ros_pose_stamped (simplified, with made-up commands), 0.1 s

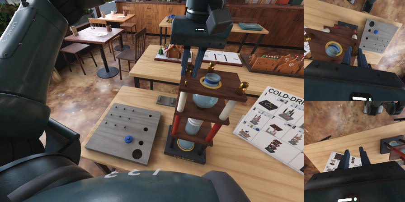R 327 -359 1101, -1 1 -100, -21 98 1, 30. L 405 79 1185, 1 0 -100, -20 98 0, 18. Base. Head 27 45. Camera 102 37 1360, 63 32 -70, 45 -89 0
right_pose: {position: {x: 0.3269, y: -0.3585, z: 1.1014}, orientation: {x: 0.104, y: -0.995, z: -0.004, w: 0.004}}
right_gripper: {position: 0.0298}
left_pose: {position: {x: 0.4054, y: 0.0793, z: 1.1851}, orientation: {x: -0.100, y: 0.995, z: 0.000, w: 0.004}}
left_gripper: {position: 0.0181}
base: {forward: 0.0000, left: 0.0000, turn_left: 0.000}
head: {pan: 0.469, tilt: 0.779}

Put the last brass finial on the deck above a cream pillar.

right_pose: {position: {x: 0.3270, y: -0.3587, z: 1.1013}, orientation: {x: 0.104, y: -0.995, z: -0.004, w: 0.004}}
left_pose: {position: {x: 0.4044, y: 0.0791, z: 1.1724}, orientation: {x: -0.100, y: 0.995, z: 0.000, w: 0.003}}
left_gripper: {position: 0.0143}
